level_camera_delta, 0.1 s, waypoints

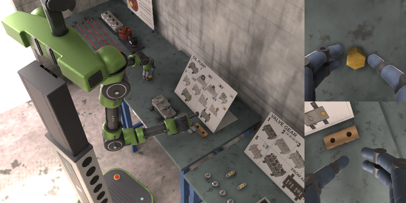R 115 1529 1151, 42 88 21, 31 8 -95, 18, tips 0 -18 145, 12 17 147, -12 17 146. L -142 1643 1699, 0 100 0, 56 0 83, 39, tips 0 28 145, 12 -28 147, -12 -28 147. Base. Camera 2517, -6 75 66, 100 8 0

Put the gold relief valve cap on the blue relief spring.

R500500500500500501499i500500500m500500500 L500500500500500500499t500498500i500502500m500502500 B500500500
